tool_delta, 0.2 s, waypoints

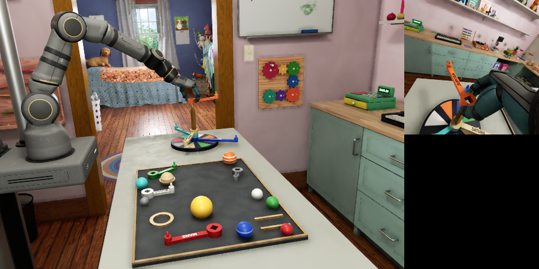R -53 227 1247, 16 90 40, 93 0 -37, 27, tips 13 19 104, 17 58 105, 3 59 105. Base. Camera 421, -1 29 96, 100 5 0

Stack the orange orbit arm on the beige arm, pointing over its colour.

R489501522500500500485t502521494i500487496m500493498 B500500500
